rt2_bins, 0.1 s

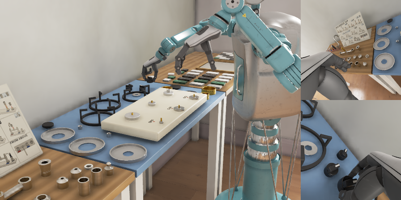R 550 -392 59, 1 0 -100, 97 -26 1, 19, tips 15 24 124, 15 70 125, 6 44 63. L 389 488 342, 0 0 -100, -97 -25 0, 96, tips 15 12 123, 21 -106 124, 4 -106 125. Base. Camera 518 1619 628, 1 -95 -33, -100 -1 -2

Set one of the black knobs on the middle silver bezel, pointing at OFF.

0 122 149 136 129 129 135 246 128 128 128 128 128 128 128 128 128 128 128 128 128 128 128 0 128 128 128 128 128 128 128 128 128 128 128 128
